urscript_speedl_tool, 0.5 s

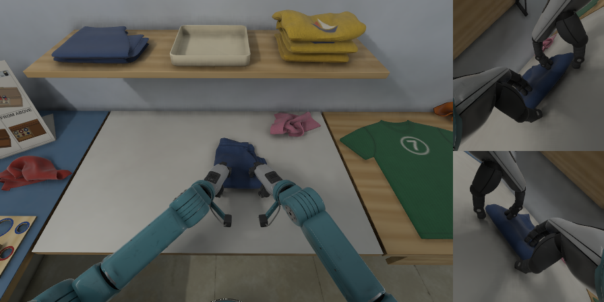R 99 580 354, -12 94 32, -33 -34 88, 48, tips 15 15 125, 22 78 126, 4 79 125. L -11 579 354, 12 94 32, -32 34 -88, 48, tips 15 -15 125, 21 -78 125, 4 -78 125. Base. Head 0 50. Camera 606, 0 76 65, 100 0 0

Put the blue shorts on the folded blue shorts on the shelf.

speedl(in_tool([-0.002, 0.005, 0.004, -0.05, 0.00, 0.00]), a=5) # right
rq_move(162) # right
set_thumb([-0.001, 0.015, 0.000]) # right
set_index([0.000, -0.012, 0.000]) # right
set_middle([0.000, -0.010, 0.000]) # right
speedl(in_tool([-0.002, -0.004, 0.005, 0.05, 0.00, 0.00]), a=5) # left
rq_move(161) # left
set_thumb([0.000, -0.014, 0.000]) # left
set_index([0.000, 0.010, 0.000]) # left
set_middle([0.000, 0.010, 0.000]) # left
set_base([0.000, 0.000, 0.000])
set_head([0.00, 0.00])
